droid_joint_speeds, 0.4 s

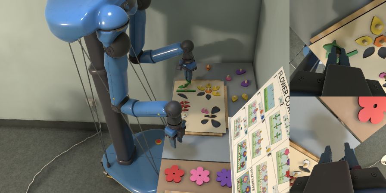R joints 20 -16 128 0 -112 13, 309 -300 72, 0 0 -100, -54 -84 0, 35. L joints -3 -18 129 -1 -112 56, 313 205 71, 0 1 -100, 80 -60 -1, 10. Torso joints 665. Base. Camera 496 -1203 1185, -24 72 -65, 97 21 -13

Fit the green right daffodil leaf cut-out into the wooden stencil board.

[0.00, 0.00, 0.00, 0.00, 0.00, 0.00, 0.63, -0.91, 0.00, -0.04, 0.00, 0.04, 1.85, 1.00, 0.000, 0.000, 0.000, 0.000]
